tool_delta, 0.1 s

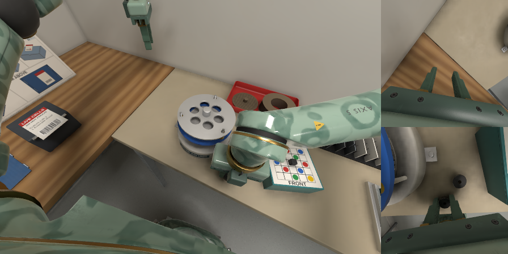R 104 391 109, 0 100 0, 96 0 -28, 24. L -146 241 524, 0 100 1, 6 0 -100, 37. Base. Head 17 56. Camera 408, 0 83 56, 100 0 0

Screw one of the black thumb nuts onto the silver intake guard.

R500500492500500499486 L500500500500500500500 B500500500
